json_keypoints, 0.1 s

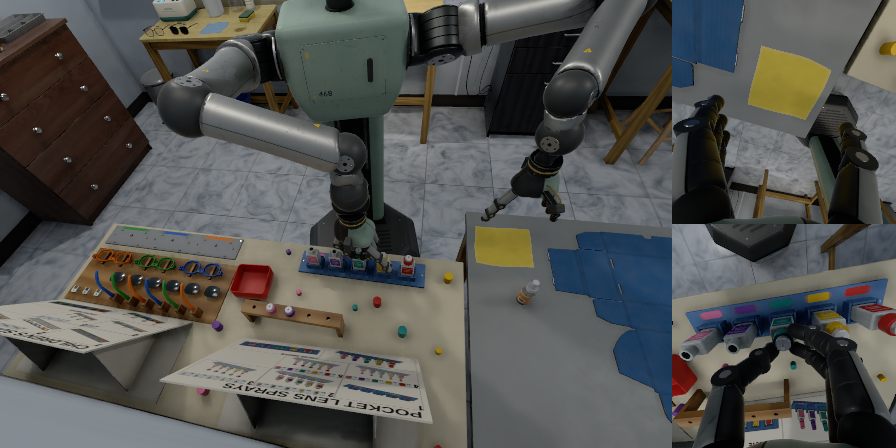R 487 -3 858, 0 0 -100, 29 96 0, 10, tips 0 -14 144, 23 12 146, 0 14 146, -23 84 143. L 418 393 890, -1 0 -100, 4 -100 0, 126, tips 0 76 145, 23 -74 147, 0 -74 147, -23 -74 147. Base. Camera 916 24 1557, -60 -9 -79, 1 99 -12
{"right": {"points": [487.3, -2.6, 977.7, 482.8, -17.0, 857.7, 491.6, 11.9, 857.7], "thumb": [0.0, -14.4, 144.5], "index": [23.0, 12.5, 146.4], "middle": [0.0, 13.5, 146.2], "ring": [-23.0, 84.0, 142.8]}, "left": {"points": [419.1, 392.7, 1009.7, 421.6, 320.1, 889.5, 415.1, 466.1, 890.0], "thumb": [0.0, 75.7, 144.9], "index": [23.0, -74.0, 146.6], "middle": [0.0, -74.0, 146.6], "ring": [-23.0, -74.0, 146.6]}, "base": [0.0, 0.0, 0.000]}

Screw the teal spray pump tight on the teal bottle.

{"right": {"points": [485.8, -6.9, 977.9, 478.4, -13.9, 857.9, 492.8, 0.1, 857.9], "thumb": [0.0, -6.9, 141.4], "index": [23.0, 5.8, 143.7], "middle": [0.0, 7.6, 144.4], "ring": [-23.0, 83.6, 142.9]}, "left": {"points": [419.4, 392.3, 1009.8, 421.9, 319.8, 889.5, 415.4, 465.8, 890.1]}, "base": [-0.1, -0.1, 0.000]}
